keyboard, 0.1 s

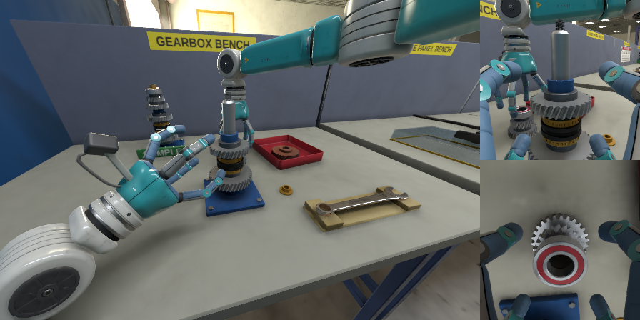R -14 186 489, 0 100 0, 79 0 -62, 89, tips 0 -50 124, 52 0 124, 0 52 123, -51 0 124. L -72 121 257, 60 -26 76, 45 -68 -59, 90, tips 0 52 123, 51 0 123, 0 -51 124, -51 0 123. Base. Camera 263, 0 46 89, 100 0 0

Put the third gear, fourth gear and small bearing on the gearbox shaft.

R> f12 x10 thumb 0 6 0 index -8 0 0 middle 0 -8 0 ring 8 0 0
